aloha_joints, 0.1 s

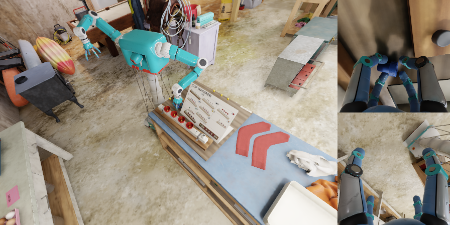R joints -5 127 24 118 131 -85 -54, 310 -374 1236, 1 1 -100, 1 100 1, 126, tips 0 -73 123, 72 0 123, 0 72 123, -72 0 123. L joints -32 64 1 124 -124 74 -143, 202 477 848, 5 -2 -100, -96 -28 -4, 34, tips 0 23 123, 24 0 123, 0 -24 123, -24 0 123. Torso joints 539. Base. Camera 879 1008 1849, -45 -44 -78, -57 81 -14
[-0.554, 1.118, 0.022, 2.162, -2.173, 1.293, -2.493, 0.27, 0.000, 0.023, 0.123, 0.024, 0.000, 0.123, 0.000, -0.024, 0.123, -0.024, 0.000, 0.123, -0.082, 2.225, 0.410, 2.064, 2.281, -1.475, -0.949, 1.00, 0.000, -0.073, 0.123, 0.072, 0.000, 0.123, 0.000, 0.072, 0.123, -0.072, 0.000, 0.123, 0.539, 0.000, 0.000, 0.000]

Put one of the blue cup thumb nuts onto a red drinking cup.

[-0.554, 1.119, 0.022, 2.162, -2.173, 1.294, -2.492, 0.06, 0.000, 0.012, 0.123, 0.012, 0.000, 0.123, 0.000, -0.012, 0.123, -0.012, 0.000, 0.123, -0.083, 2.225, 0.410, 2.064, 2.281, -1.475, -0.949, 1.00, 0.000, -0.073, 0.123, 0.072, 0.000, 0.123, 0.000, 0.072, 0.123, -0.072, 0.000, 0.123, 0.539, 0.000, 0.000, 0.000]
